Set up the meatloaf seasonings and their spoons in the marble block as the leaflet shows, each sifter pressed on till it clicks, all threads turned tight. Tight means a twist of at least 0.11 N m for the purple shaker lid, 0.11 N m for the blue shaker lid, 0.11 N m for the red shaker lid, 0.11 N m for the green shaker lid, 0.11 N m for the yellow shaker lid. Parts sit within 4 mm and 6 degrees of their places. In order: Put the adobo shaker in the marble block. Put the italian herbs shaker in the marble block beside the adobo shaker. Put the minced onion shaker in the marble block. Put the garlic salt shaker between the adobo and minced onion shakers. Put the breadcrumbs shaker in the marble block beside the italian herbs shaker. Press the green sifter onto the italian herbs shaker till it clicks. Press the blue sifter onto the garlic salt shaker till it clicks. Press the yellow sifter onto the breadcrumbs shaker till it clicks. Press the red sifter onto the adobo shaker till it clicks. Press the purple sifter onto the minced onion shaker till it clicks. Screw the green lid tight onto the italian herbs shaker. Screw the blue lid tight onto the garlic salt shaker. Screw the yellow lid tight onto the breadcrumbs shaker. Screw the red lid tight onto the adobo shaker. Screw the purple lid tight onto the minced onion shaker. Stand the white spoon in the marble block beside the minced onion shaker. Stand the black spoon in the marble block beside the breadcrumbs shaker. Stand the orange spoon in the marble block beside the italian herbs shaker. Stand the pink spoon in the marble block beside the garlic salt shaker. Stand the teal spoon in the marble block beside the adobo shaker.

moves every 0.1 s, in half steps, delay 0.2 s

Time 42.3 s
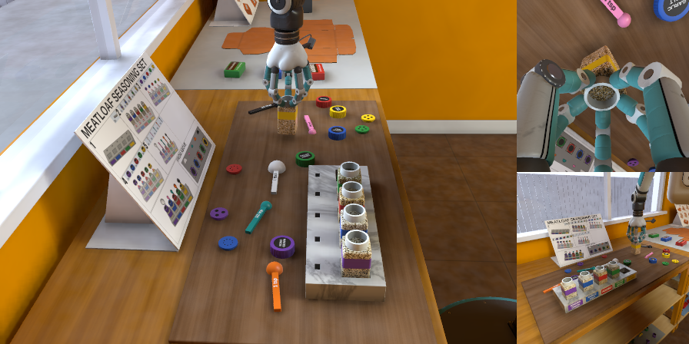C532 R514633546500600500492500400032t500474646i524493645m514519645r487519645l476493645e573494510

R558478384500494500500t500510496i486504494m492490494r507490494l514504493
R558478384498492499500t500510495i485504492m492489493r508489493l515504492
R558478384499492497500t500511495i484504492m491488493r509488493l516504492
R558478384499494497500t500512494i483504491m491487492r509487492l518504491
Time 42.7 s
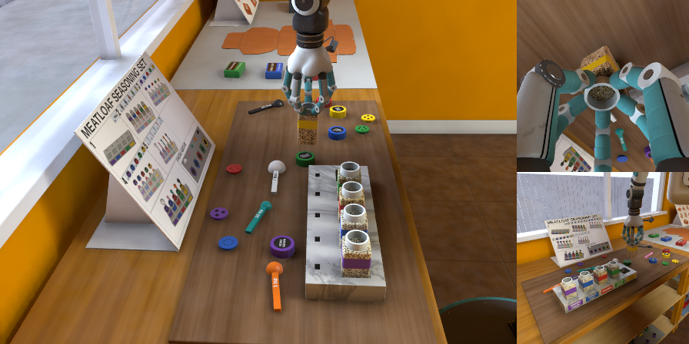C532 R526628520499600500497500400032t500474645i524493645m513519645r487519645l477493645e575478498

R555484388498494499500t500513494i482505490m490486491r510486491l519505490
R551492397498494499500t500513493i481505489m490485490r510485490l519505489
R541504421t500514493i479505489m489484490r511484490l520506489
R529514446500498500500t500515492i478505488m488484489r511484489l521506488
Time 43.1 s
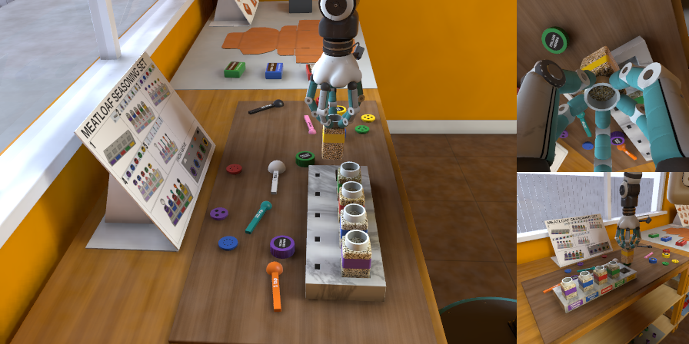C532 R538625496500600500502500400031t500474645i523493645m513518644r487518644l477493645e576469485

R515512473t500516492i478506487m488483488r512483488l522506487
Rt500517491i477506486m487482487r512482487l523506486
Ri476506486m487481487r513481487l524507486
R501498503t500518490i475507485m486481486r514481486l525507485
